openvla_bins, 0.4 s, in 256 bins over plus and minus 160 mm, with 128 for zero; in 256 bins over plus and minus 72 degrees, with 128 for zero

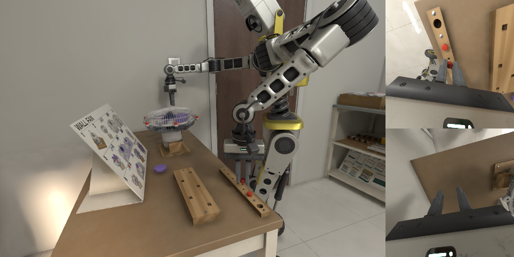R -130 -161 1214, 7 96 28, 29 25 -93, 32. L 154 154 583, 6 96 28, -97 -1 22, 14. Base. Camera 371, -6 -96 -28

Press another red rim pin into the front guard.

128 128 128 128 128 128 75 87 81 163 128 121 126 0 128 128 128
